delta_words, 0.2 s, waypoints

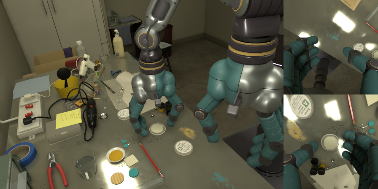R 0 570 660, 0 100 0, -100 0 -9, 78, tips 0 -55 232, 37 51 235, 0 51 235, -37 52 235. L 195 430 405, 0 100 0, -85 0 52, 76, tips 0 54 232, 37 -50 235, 0 -51 235, -37 -50 234. Camera 610, -6 55 83, 99 10 0

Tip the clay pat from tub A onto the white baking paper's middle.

R right 1 down 10 near 1 tipaway 0 open 1t500500500i500500500m500500500r500500500 L right 1t500500500i500500500m500500500r500500500
